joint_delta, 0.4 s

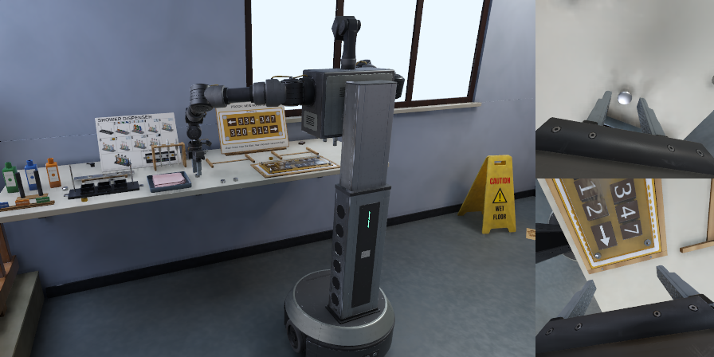R joints 99 20 -114 126 -68 -5 -74, 400 -149 122, 0 0 -100, 100 -5 0, 105. L joints 86 66 -116 77 -61 5 24, 458 594 28, 0 0 -100, -98 -19 0, 45. Torso joints 804. Base. Camera -1359 971 646, 87 -37 -34, -39 -92 -1

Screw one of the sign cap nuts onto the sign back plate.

L479493501487519501498500 B500500500
